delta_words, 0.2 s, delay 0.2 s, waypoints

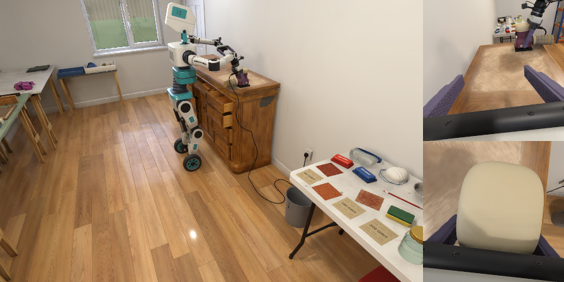R 249 692 2180, 34 93 15, 39 0 -92, 98. L 171 546 2699, 50 31 -81, -85 1 -52, 128. Base. Camera 1669, -2 52 86, 100 4 0

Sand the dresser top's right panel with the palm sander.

R left 21 down 22 near 14 tipnear 1 ccw 1 tipleft 1 close 10 L right 2 down 1 near 1 tipaway 0 B500500500
